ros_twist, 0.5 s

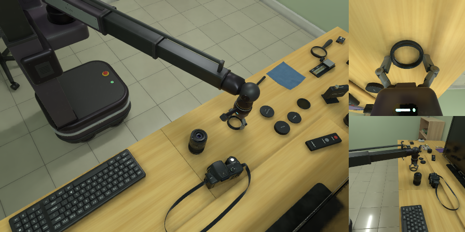R 389 -947 9, 0 0 -100, 2 100 0, 63. Camera -204 -1237 889, 37 43 -82, 81 -59 5

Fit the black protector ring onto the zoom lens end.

twist: {linear: {x: -0.001, y: 0.000, z: 0.058}, angular: {x: 0.00, y: 0.00, z: 0.00}}
gripper: {position: 0.054}
